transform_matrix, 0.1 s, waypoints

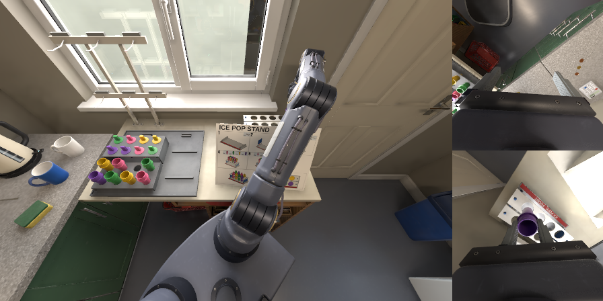R 243 -735 213, 0 0 -100, -1 100 0, 37. L 343 463 322, 0 0 -100, 0 100 0, 110. Base. Head -45 53. Camera 24 -53 687, 43 -43 -80, -70 -71 0
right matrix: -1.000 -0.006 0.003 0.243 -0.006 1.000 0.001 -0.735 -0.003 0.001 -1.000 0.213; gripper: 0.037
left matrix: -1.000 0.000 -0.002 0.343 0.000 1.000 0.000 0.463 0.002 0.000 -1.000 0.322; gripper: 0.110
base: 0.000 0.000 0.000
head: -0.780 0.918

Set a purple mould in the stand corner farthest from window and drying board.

right matrix: -1.000 -0.005 0.003 0.243 -0.005 1.000 0.008 -0.735 -0.003 0.008 -1.000 0.182; gripper: 0.001
left matrix: -1.000 0.000 -0.001 0.343 0.000 1.000 0.000 0.463 0.001 0.000 -1.000 0.322
head: -0.762 0.914
